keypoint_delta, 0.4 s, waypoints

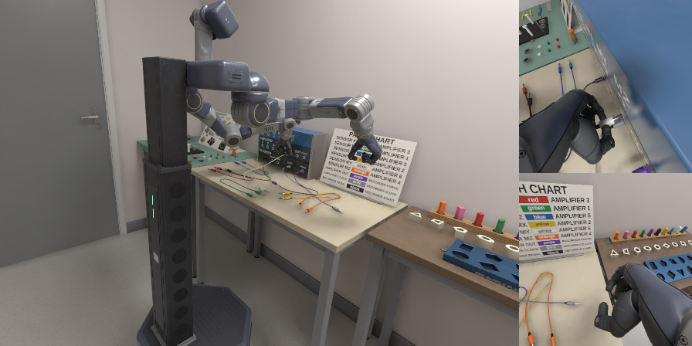R 378 248 971, -20 90 39, 98 17 11, 12, tips 17 28 106, 17 66 108, 7 44 74, -10 40 66, -21 39 59. L 185 384 1549, 42 90 5, 63 -26 -73, 2, tips 18 -36 105, 18 -59 107, 6 -46 62, -10 -43 55, -22 -42 51. Base. Camera 496, 2 30 95, 100 -6 0

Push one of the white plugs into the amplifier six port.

R501500501504502500495500499t500499501i499500500m500500500r500499500l501500500 L504500503497501503503499496t502484491i503515491m500500499r499500501l501500499 B500500500
